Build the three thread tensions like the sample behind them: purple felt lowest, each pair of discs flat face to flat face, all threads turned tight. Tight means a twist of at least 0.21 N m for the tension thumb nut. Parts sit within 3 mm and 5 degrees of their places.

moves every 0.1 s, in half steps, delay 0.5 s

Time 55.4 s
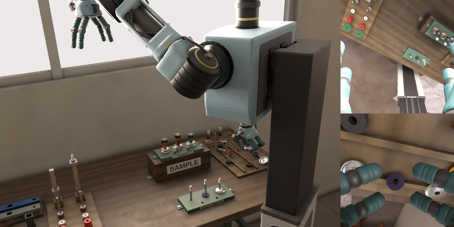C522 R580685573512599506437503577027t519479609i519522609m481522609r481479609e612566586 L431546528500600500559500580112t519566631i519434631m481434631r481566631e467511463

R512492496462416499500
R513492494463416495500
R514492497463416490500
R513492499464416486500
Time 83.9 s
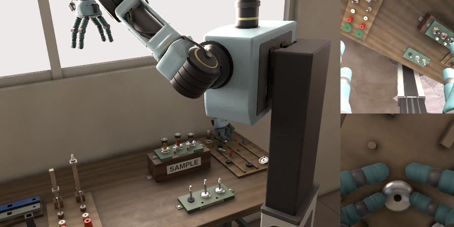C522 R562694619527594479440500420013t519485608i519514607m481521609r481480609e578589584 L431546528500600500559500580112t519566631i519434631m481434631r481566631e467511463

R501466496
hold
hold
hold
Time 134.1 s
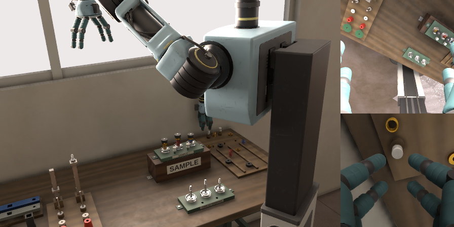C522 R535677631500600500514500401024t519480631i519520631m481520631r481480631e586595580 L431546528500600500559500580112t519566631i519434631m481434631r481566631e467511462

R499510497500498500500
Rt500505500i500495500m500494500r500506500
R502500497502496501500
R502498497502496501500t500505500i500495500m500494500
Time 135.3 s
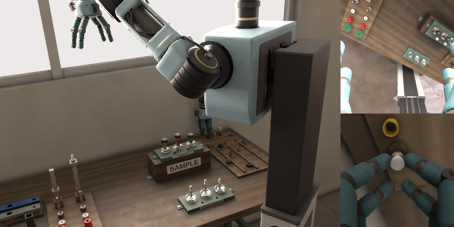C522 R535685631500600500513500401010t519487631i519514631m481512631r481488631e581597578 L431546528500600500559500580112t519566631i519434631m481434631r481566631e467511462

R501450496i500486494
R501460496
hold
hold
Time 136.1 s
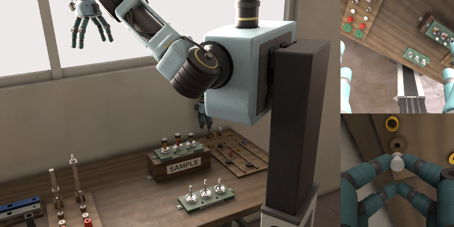C522 R535676631500600500515500401006t519489630i519511630m481506629r481494628e587595580 L431546528500600500559500580112t519566631i519434631m481434631r481566631e467511463

R501496496
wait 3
R501484491
R503470481
R511456454500494500500
R518450426500484500500
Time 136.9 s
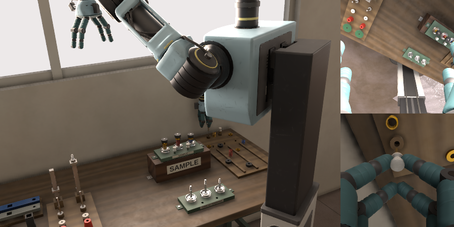C522 R535675631500600500515500401006t519489630i519511630m481506629r481494628e587595580 L431546528500600500559500580112t519566631i519434631m481434631r481566631e467511462

R523452396500474500500
R525456375500464500500
R525464361498456499500
R524472355498450499500
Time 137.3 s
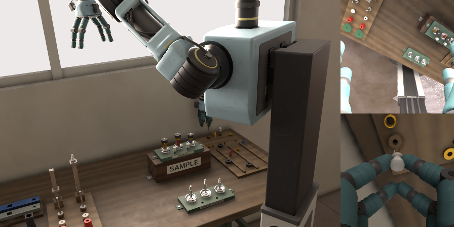C522 R535673629500600500515500401006t519489630i519511630m481506629r481494628e589594580 L431546528500600500559500580112t519566631i519434631m481434631r481566631e467511462

R520478353496446499500
R519480352496442499500
R517482351496440499500
R513484348497436501500
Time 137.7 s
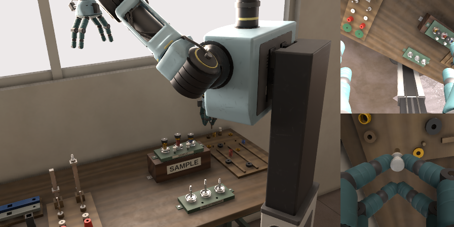C522 R538666615500600501528501404006t519489630i519511630m481506629r481494628e602590580 L431546528500600500559500580112t519566631i519434631m481434631r481566631e467511462

R511486349497436501500
R505488350497434501500
R502488351498434499500
R498488350498434499500
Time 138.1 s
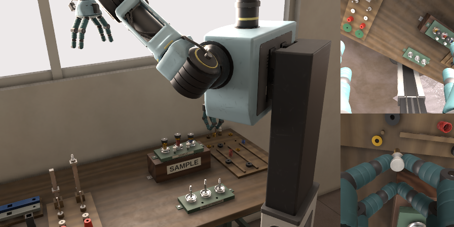C522 R541662593500600501554501416006t519489630i519511630m481506629r481494628e612583580 L431546528500600500559500580112t519566631i519434631m481434631r481566631e467511463

R495490351498434499500
R491490353498436499500e472576462
R489494354498436499500e463584454
R486496354499438502500e456588447
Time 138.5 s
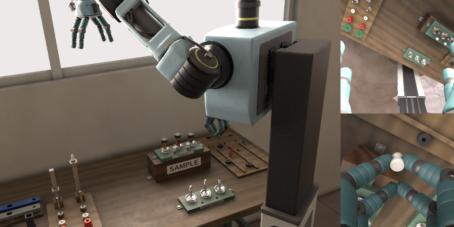C522 R542660570500600500579500439006t519489630i519511630m481506629r481494628e615581579 L431546528500600500559500580112t519566631i519434631m481434631r481566631e467511463

R484502353497440501500
R484508353497442501500
R483520355498446499500
R482532359500448500500
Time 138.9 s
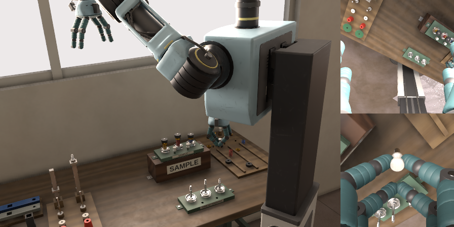C522 R542659547501600500595499470006t519489630i519511630m481506629r481494628e612590575 L431546528500600500559500580112t519566631i519434631m481434631r481566631e467511463

R483552369500452500500
R484570382499454502500
R487586407499460502500e457534445
R491594434499468502500e468524457
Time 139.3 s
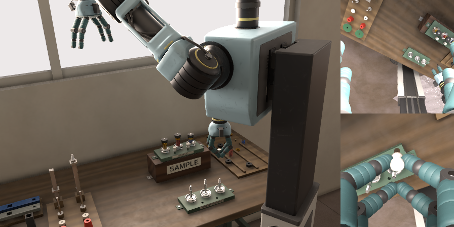C522 R539660525501600499600499502006t519489630i519511630m481506629r481494628e605603567 L431546528500600500559500580112t519566631i519434631m481434631r481566631e467511463

R494584462499478502500e483514472
R498566482
R502542494
hold
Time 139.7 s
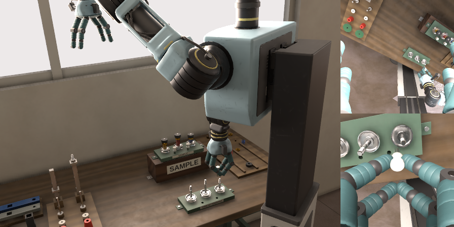C522 R536668505501600500596499528006t519489630i519511630m481506629r481494628e594613556 L431546527500600500559500580112t519566631i519434631m481434631r481566631e467511463

hold
R503502499500500500500
hold
R501500498
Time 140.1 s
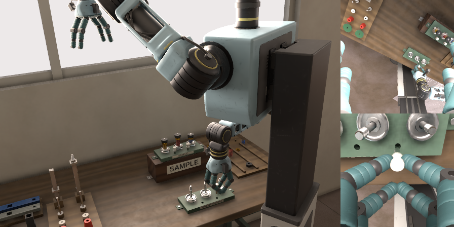C522 R535681498501600500592499539006t519489630i519511630m481506629r481494628e590617550 L431546527500600500559500580112t519566631i519434631m481434631r481566631e467511463

hold
R502504501498500499500
R502508501
R503510502
R502510501e491496511
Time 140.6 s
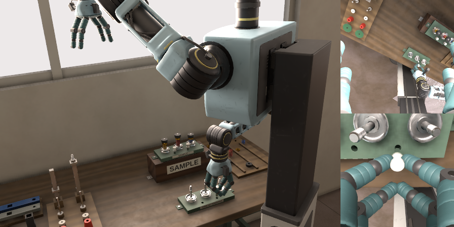C522 R535682498501600500592499540006t519489630i519511630m481506629r481494628e590617550 L431546527500600500559500580112t519566631i519434631m481434631r481566631e467511463

R501508498e487496513
R501508498e483496515
R501510498
R500512500
R501514498
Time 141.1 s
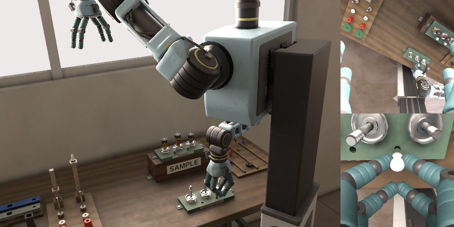C522 R535684499501600499592499540006t519489630i519511630m481506629r481494628e590617550 L431546528500600500559500580112t519566631i519434631m481434631r481566631e467511463

R501512498
R503508499
hold
hold
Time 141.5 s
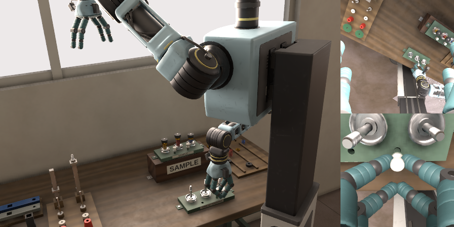C522 R535685499501600499592499540006t519489630i519511630m481506629r481494628e588616552 L431546528500600500559500580112t519566631i519434631m481434631r481566631e467511463

hold
R501500498
hold
R501502498
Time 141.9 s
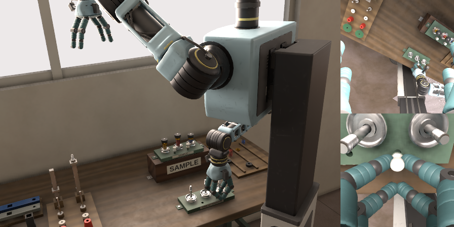C522 R535687499501600499592499540006t519489630i519511630m481506629r481494628e587616552 L431546527500600500559500580112t519566631i519434631m481434631r481566631e467511463

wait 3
Rt500506498i500489495m500492496r500508497
Rt500502500i500496499m500497499r500503499
Rt500499500i500501500m500501500r500499500
Rt500497500i500503500m500503500r500497500
